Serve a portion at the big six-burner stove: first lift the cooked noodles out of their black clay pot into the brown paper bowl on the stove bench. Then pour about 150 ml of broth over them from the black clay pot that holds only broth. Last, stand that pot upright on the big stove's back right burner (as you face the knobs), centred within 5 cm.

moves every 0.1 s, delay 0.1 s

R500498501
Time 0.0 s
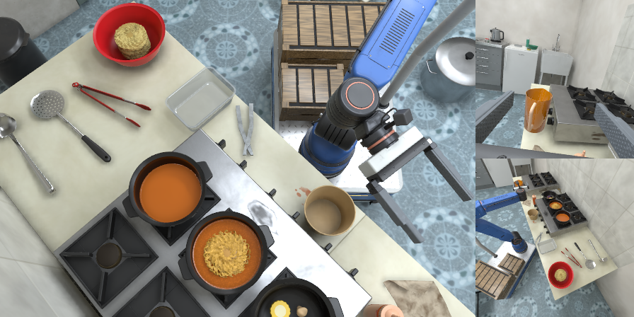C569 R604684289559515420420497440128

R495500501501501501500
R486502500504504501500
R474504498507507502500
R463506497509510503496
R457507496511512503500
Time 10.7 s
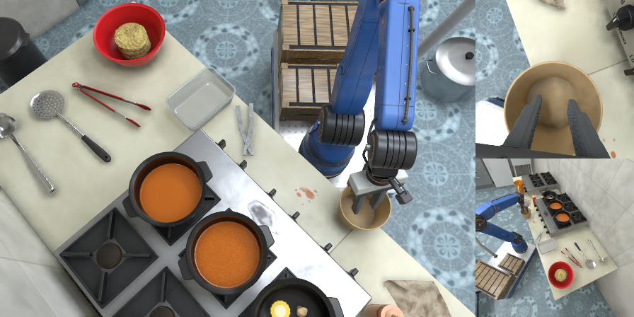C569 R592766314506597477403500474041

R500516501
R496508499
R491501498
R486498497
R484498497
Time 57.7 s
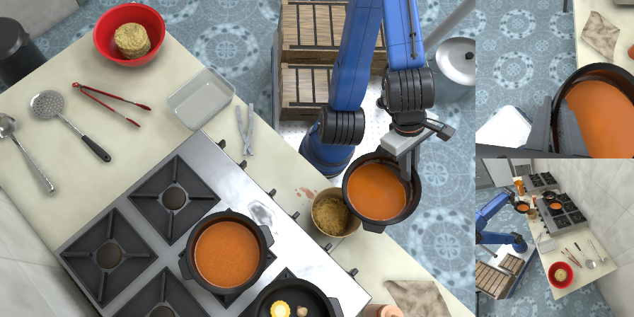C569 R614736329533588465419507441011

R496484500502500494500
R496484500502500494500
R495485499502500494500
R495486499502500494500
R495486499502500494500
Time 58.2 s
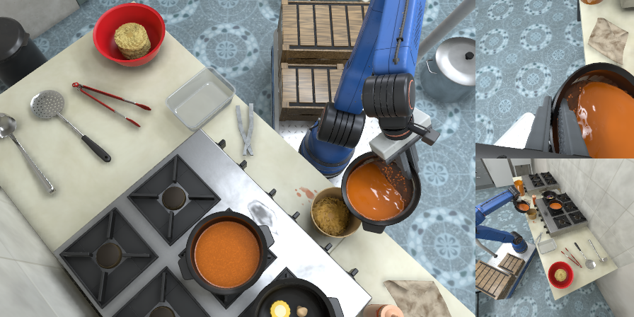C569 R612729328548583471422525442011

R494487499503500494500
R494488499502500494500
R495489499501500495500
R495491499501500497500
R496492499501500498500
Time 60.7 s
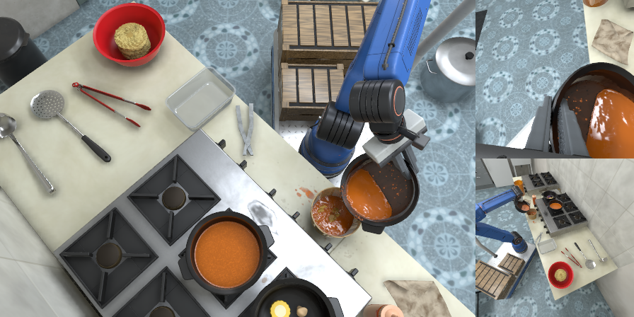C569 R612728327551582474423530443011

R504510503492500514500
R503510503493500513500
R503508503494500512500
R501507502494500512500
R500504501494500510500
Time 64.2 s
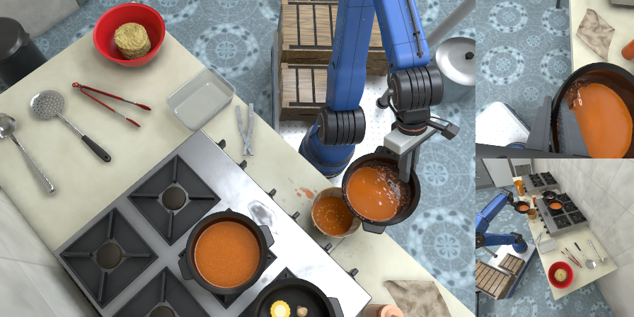C569 R614739328524589461419496441011

hold
hold
hold
hold
hold
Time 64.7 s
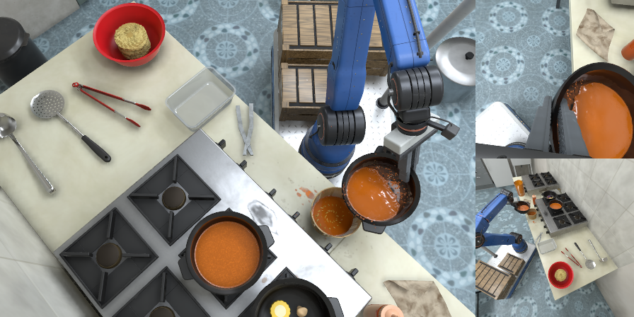C569 R614739328524589461419496441011

hold
hold
hold
hold
hold
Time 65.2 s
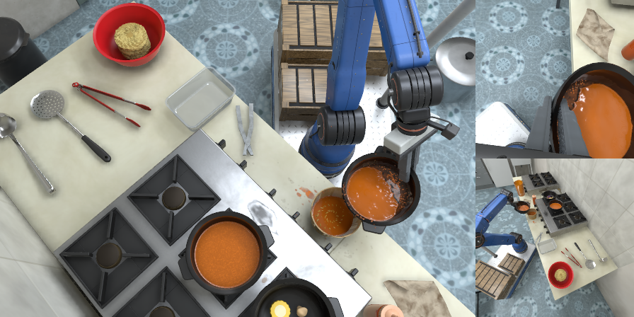C569 R614739328524589461419496441011

hold
hold
hold
hold
hold
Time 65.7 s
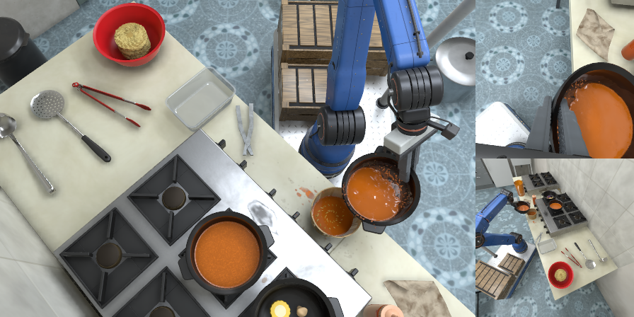C569 R614739328524589461419496441011

hold
hold
hold
hold
hold
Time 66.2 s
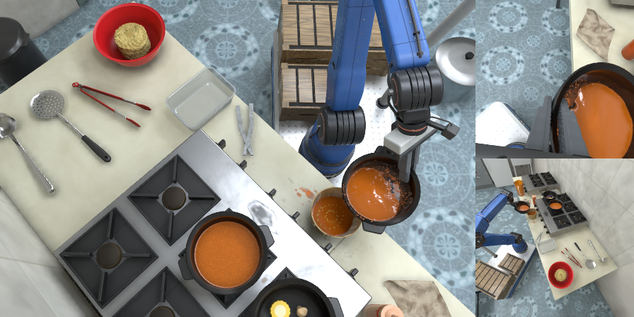C569 R614739328524589461419496441011

hold
hold
hold
hold
hold
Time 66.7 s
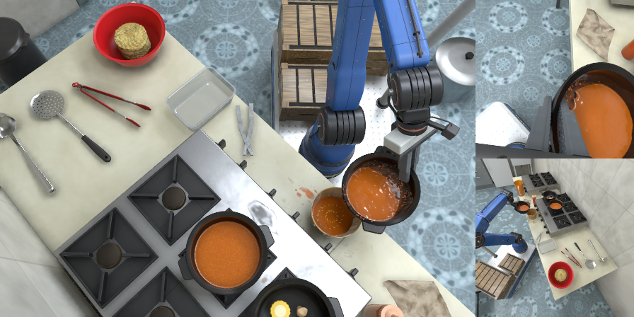C569 R614739328524589461419496441011

hold
hold
hold
hold
hold
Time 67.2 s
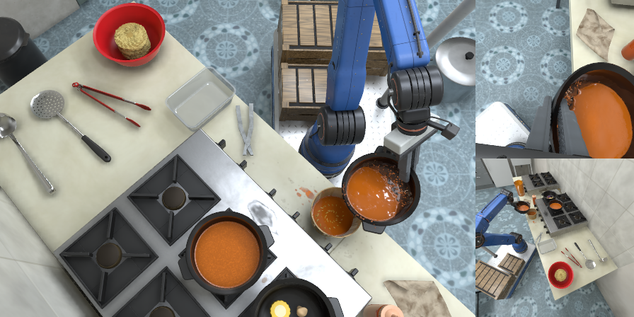C569 R614739328524589461419496441011

hold
hold
hold
hold
hold
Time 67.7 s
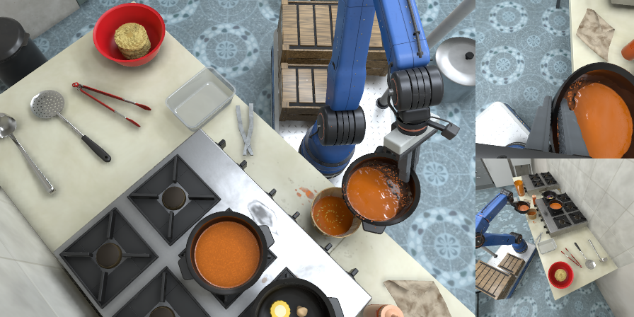C569 R614739328524589461419496441011

hold
R494491501498502504500
R487486500497504506500
R480479500496506508500
R474475500496508510500
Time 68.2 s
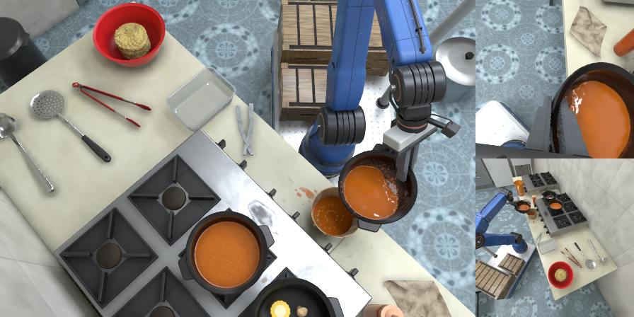C569 R610736328519589459417492445011

R467474500496511510500
R462477499496512509500
R457483499497513508500
R453491500498514506500
R451495500498515506500
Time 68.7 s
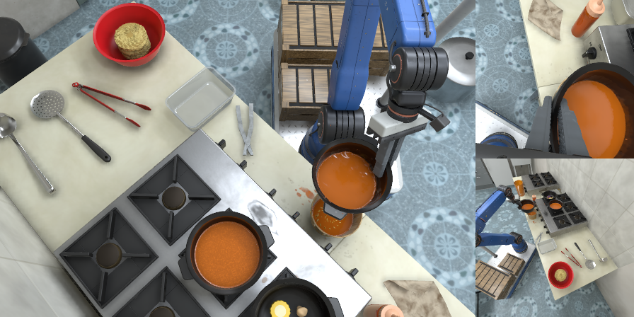C569 R590727327498589454409480465011

R450497501499516506500
R450497501500516506500
R450497501500516505500
R449497501500515505500
R448497502500515506500
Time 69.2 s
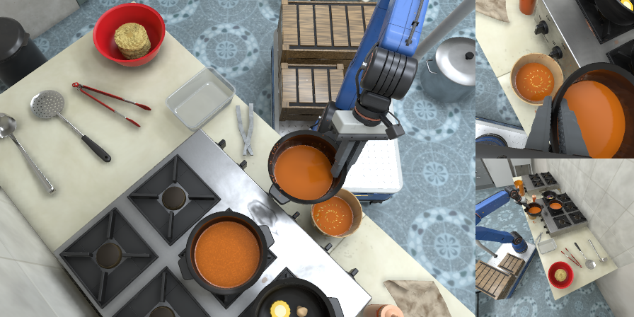C569 R564727326482588456403476492011

R447497502500515506500
R446497502500514505500
R446497503500513504500
R446496503500512504500
R447496503501511504500
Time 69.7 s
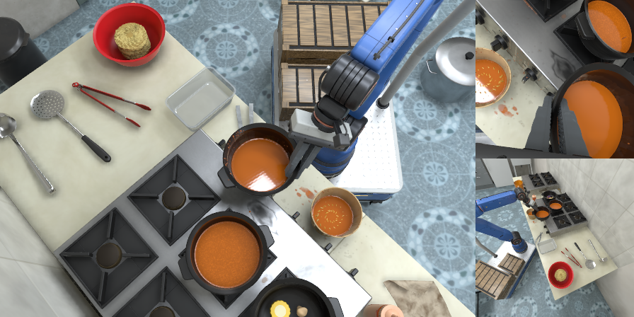C569 R535728326469587462405474517011

R448496502501510503500
R448495500501509503500
R448495496501507504500
R450495490501506503500
R452495485501504503500
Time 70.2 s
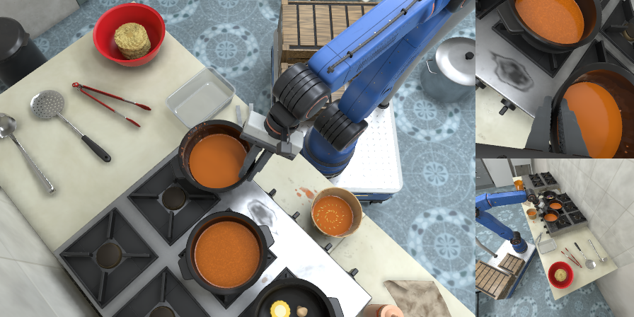C569 R506728324463587468409473532011

R454495479501502503500
R457495475
R460495470501499503500
R462494468500498504500
R464494467500498504500
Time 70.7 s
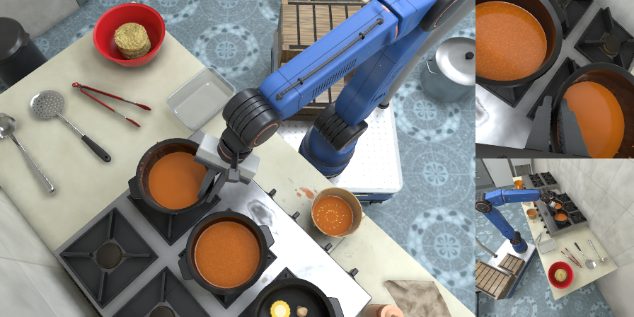C569 R482728309463587469410473533011

R464493467501498503500
R464494466501497503500
R464494466500497503500
R464493466500497503500
R464494466501498503500
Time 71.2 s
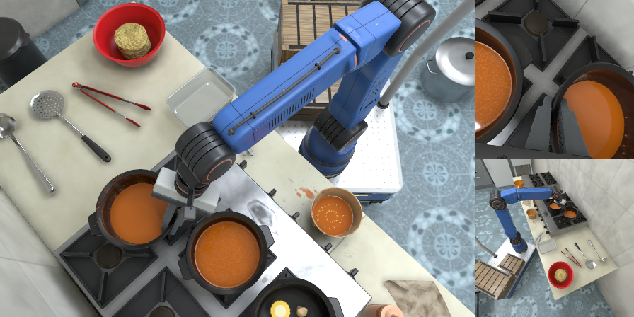C569 R462727290464587466408473528011

R465495467501498503500
R466496468500497503500
R473503475
R481510483500499504500
R490510492
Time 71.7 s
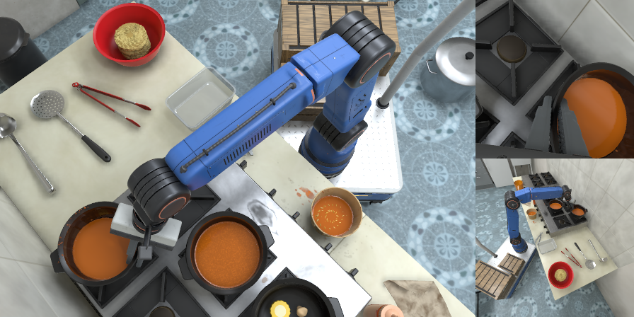C569 R445730273466587465407473524011

R497508498
R500506502
R501505502
R501501502
R501501502
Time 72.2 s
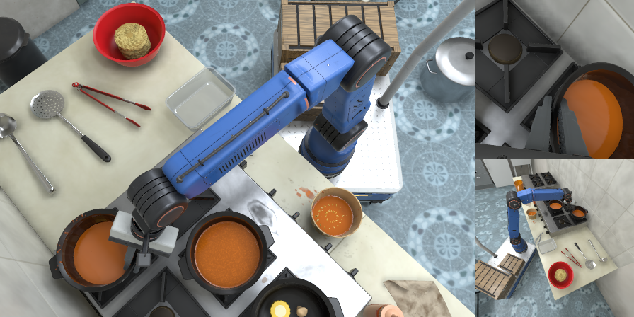C569 R443735271464586464407471524011

hold
hold
R501495501498500503500
hold
hold
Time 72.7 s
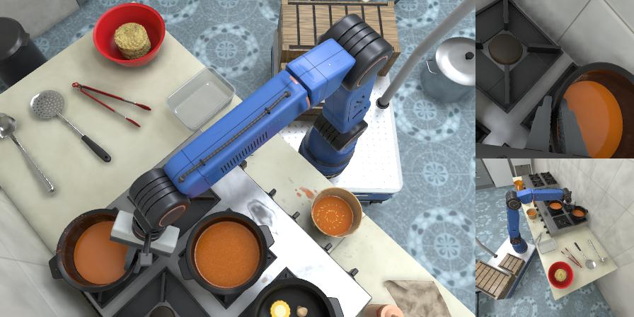C569 R443735271464586463407471524011

R501496502501500502500
R502495501498500502500
hold
R501495501
hold
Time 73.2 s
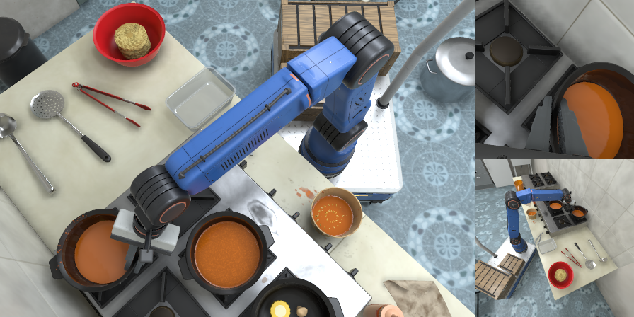C569 R443735271464585461407472525011

hold
R502495502498500503500
hold
R501495501
hold
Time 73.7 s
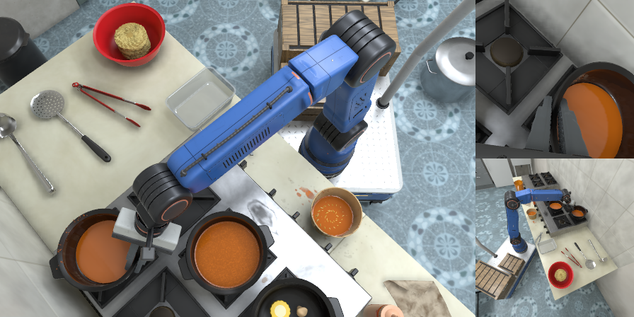C569 R444735271463584460407472525011

hold
hold
R500498501502499499525
hold
R500498501500500501500
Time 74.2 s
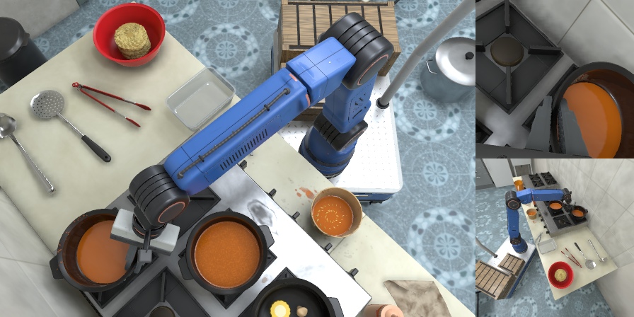C569 R443735271466586462407474525011

hold
R501497501
hold
R501498501500500501500
hold
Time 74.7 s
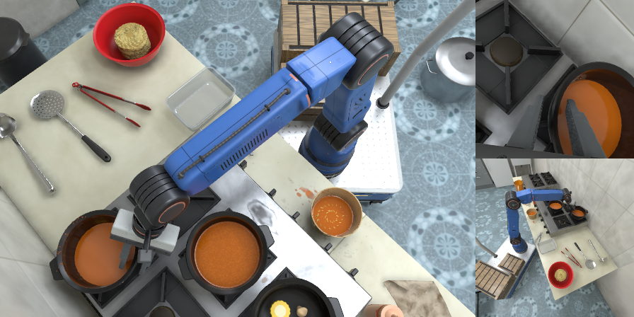C569 R443735271464585461407472525036

hold
hold
hold
R502497501
hold
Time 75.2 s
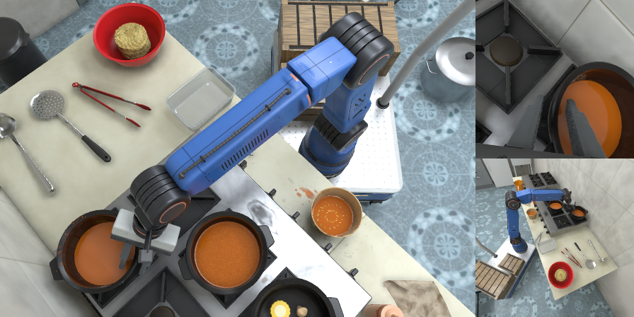C569 R443735271464585461407472525036

hold
hold
R502494503
R504487506501500500500
R507476509
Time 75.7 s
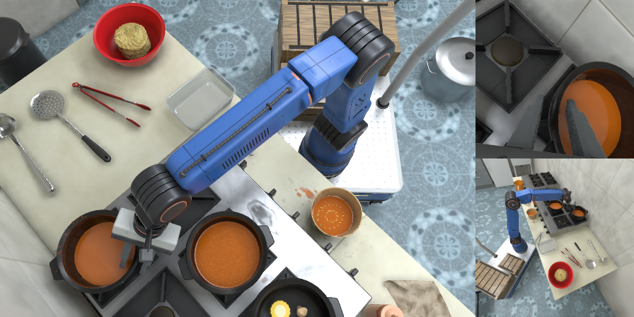C569 R444733271464585462407472525036

R511468512501500499503
R518467517499500498500
R524471520497499497508
R528475523495499495500
R529479524494499494512
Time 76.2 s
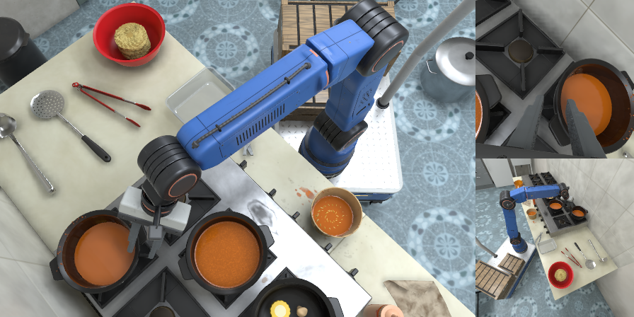C569 R453719279467585459406476524044

R529480524494499494500
R528481523494500495500
R523485519496500496500
R516489513497499496500
R508494507
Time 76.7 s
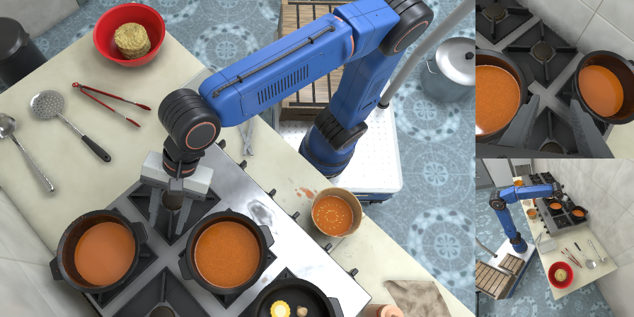C569 R466710291476584451404487526048

R503497503500500499503
hold
hold
hold
hold
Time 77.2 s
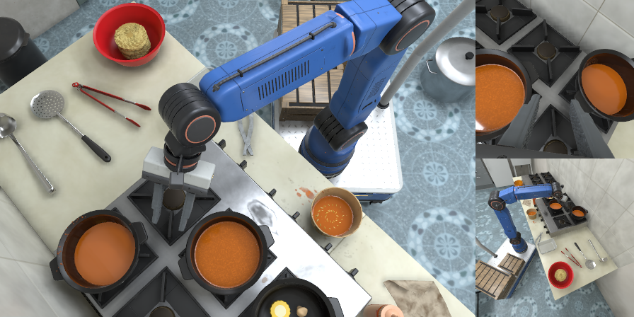C569 R467710292477584450404489526051

hold
hold
hold
hold
hold
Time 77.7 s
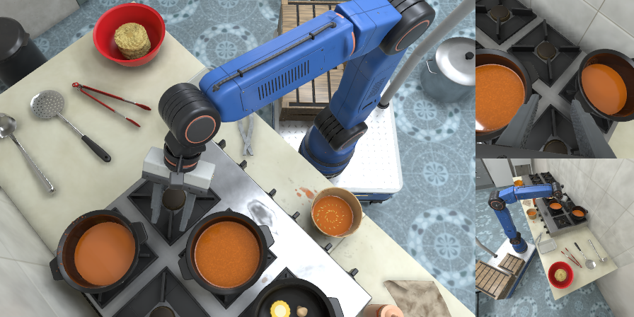C569 R467710292477584450404489525051

hold
hold
hold
hold
hold
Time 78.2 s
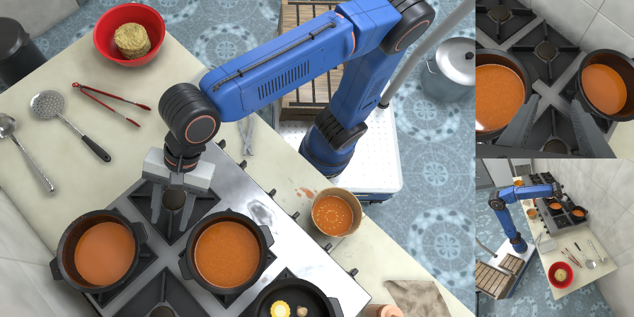C569 R467710292477584450404489525051

hold
hold
hold
hold
hold
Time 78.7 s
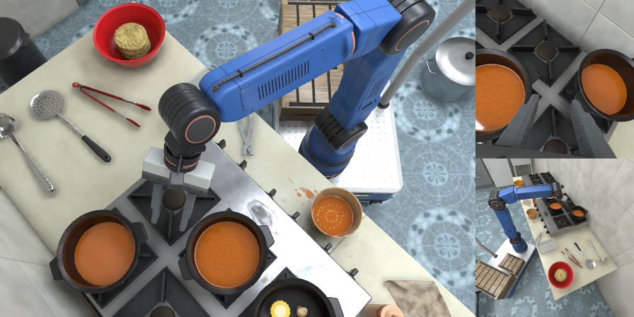C569 R467710292477584450404489525051

done
